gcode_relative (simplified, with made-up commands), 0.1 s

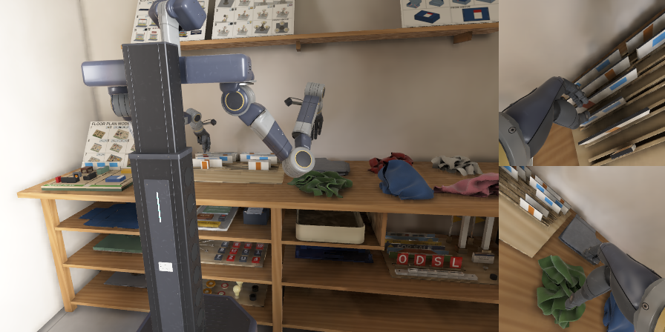R 352 -459 224, 0 0 -100, 100 0 0, 96, tips 15 -12 123, 21 106 124, 4 106 125, -13 107 122, -28 104 102. L 684 121 105, 0 0 -100, -100 3 0, 14, tips 15 -32 124, 24 -61 125, 6 -61 125, -10 -41 66, -22 -39 59. Base. Camera -1003 -440 477, 95 17 -26, 17 -98 -3

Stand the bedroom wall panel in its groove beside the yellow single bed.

T1 G91 G1 X0.0 Y-0.7 Z-0.3
T2 G91 G1 X0.0 Y-0.6 Z0.1 A0.0 B0.0 C0.0 S14.2
M100 (base) 0.0 0.3 0.0
